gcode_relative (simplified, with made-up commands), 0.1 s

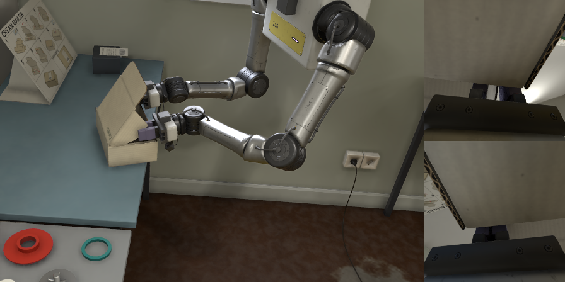R 560 -175 109, 99 -9 -11, 10 99 2, 2. L 574 33 110, 99 -4 -10, 4 100 -2, 20. Base. Camera 956 1243 965, -38 -73 -57, -91 40 10

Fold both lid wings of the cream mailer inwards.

T1 G91 G1 X0.0 Y-0.2 Z0.3 A0.0 B0.0 C0.0 S4.3
T2 G91 G1 X0.0 Y0.0 Z0.0 A0.0 B0.0 C0.0 S20.5
